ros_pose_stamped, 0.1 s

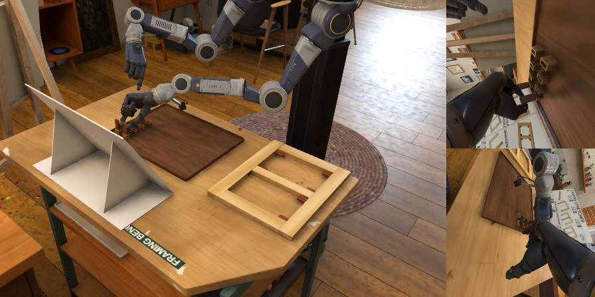R 570 -266 102, 31 -3 -95, 8 100 0, 66, tips 15 -9 124, 15 102 125, 6 43 74, -10 40 66, -21 39 60. L 688 -52 59, 77 28 -57, -35 94 -1, 5, tips 15 -32 124, 16 -60 125, 7 -44 64, -10 -41 57, -22 -41 52. Base. Camera 1039 1114 778, -44 -70 -56, -86 52 3
right_pose: {position: {x: 0.5700, y: -0.2659, z: 0.1016}, orientation: {x: 0.041, y: 0.987, z: -0.007, w: 0.156}}
right_gripper: {position: 0.0663}
right_thumb: {thumb_x: 0.0151, thumb_y: -0.0088, thumb_z: 0.1239}
right_index: {index_x: 0.0147, index_y: 0.1015, index_z: 0.1250}
right_middle: {middle_x: 0.0065, middle_y: 0.0434, middle_z: 0.0743}
right_ring: {ring_x: -0.0095, ring_y: 0.0401, ring_z: 0.0659}
right_little: {little_x: -0.0215, little_y: 0.0387, little_z: 0.0596}
left_pose: {position: {x: 0.6882, y: -0.0524, z: 0.0587}, orientation: {x: -0.160, y: 0.872, z: 0.078, w: 0.457}}
left_gripper: {position: 0.0051}
left_thumb: {thumb_x: 0.0152, thumb_y: -0.0319, thumb_z: 0.1239}
left_index: {index_x: 0.0158, index_y: -0.0602, index_z: 0.1250}
left_middle: {middle_x: 0.0068, middle_y: -0.0439, middle_z: 0.0642}
left_ring: {ring_x: -0.0097, ring_y: -0.0411, ring_z: 0.0570}
left_little: {little_x: -0.0215, little_y: -0.0407, little_z: 0.0518}
base: {forward: 0.0000, left: 0.0000, turn_left: 0.000}

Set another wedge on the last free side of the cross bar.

right_gripper: {position: 0.0665}
right_index: {index_x: 0.0147, index_y: 0.1030, index_z: 0.1249}
right_ring: {ring_x: -0.0095, ring_y: 0.0402, ring_z: 0.0656}
right_little: {little_x: -0.0211, little_y: 0.0388, little_z: 0.0591}
left_pose: {position: {x: 0.6880, y: -0.0531, z: 0.0762}, orientation: {x: -0.160, y: 0.872, z: 0.078, w: 0.457}}
left_gripper: {position: 0.0000}
left_thumb: {thumb_x: 0.0161, thumb_y: -0.0421, thumb_z: 0.1210}
left_index: {index_x: 0.0173, index_y: -0.0504, index_z: 0.1220}
left_middle: {middle_x: 0.0069, middle_y: -0.0449, middle_z: 0.0622}
left_ring: {ring_x: -0.0098, ring_y: -0.0417, ring_z: 0.0559}
left_little: {little_x: -0.0215, little_y: -0.0417, little_z: 0.0508}
base: {forward: 0.0002, left: 0.0000, turn_left: 0.000}
